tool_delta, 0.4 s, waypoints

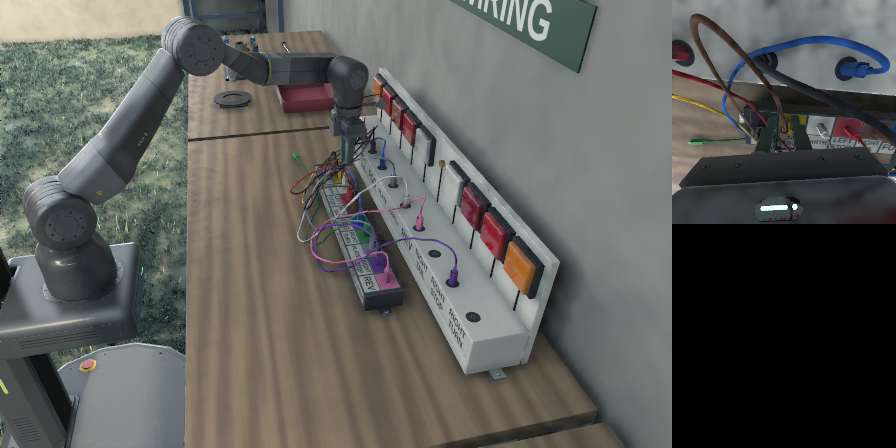R 32 653 1217, 0 100 0, 39 0 -92, 21. Base. Camera 1520, 0 58 82, 100 0 0

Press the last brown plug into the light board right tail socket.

R500500501500500500480
